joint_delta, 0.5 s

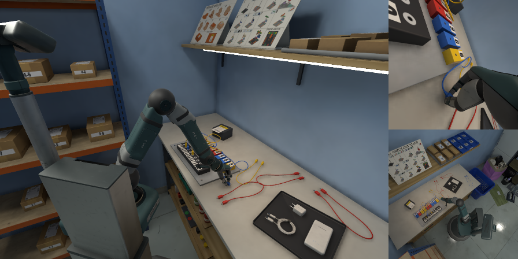R joints 50 26 128 -15 -30, 375 -381 17, -15 -29 -95, 89 -45 -1, 0, tips 16 37 124, 16 60 125, 7 45 63. Torso joints 603. Base. Camera -438 -438 742, 86 25 -45, 26 -96 -3

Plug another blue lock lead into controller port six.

R488508542393344499t500514495i502485495m500500500
